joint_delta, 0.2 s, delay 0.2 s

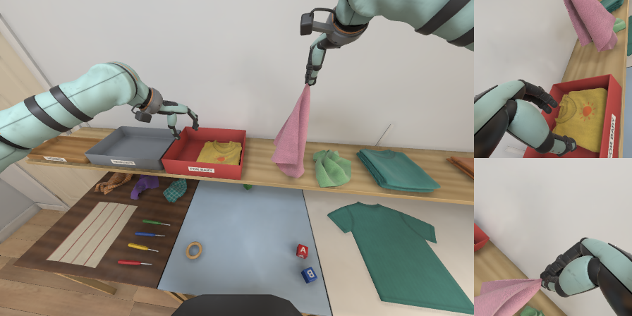R joints 112 66 -72 96 113 -104 94, 512 -184 682, 14 -2 -99, 98 -11 14, 0, tips 12 36 104, 18 41 105, 4 35 103. L joints 76 67 -51 101 113 -72 26, 511 158 533, 9 -10 -99, -68 72 -13, 49, tips 12 -8 105, 18 -70 105, 3 -70 105. Torso joints 411. Base. Head 0 40. Camera 83 0 793, 76 0 -65, 0 -100 0

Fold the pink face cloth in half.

R513490484494505483540500t505524486i497480489m500495497 L496503497542440534569492t500496499i500504500m500505500 B500500500 E500500
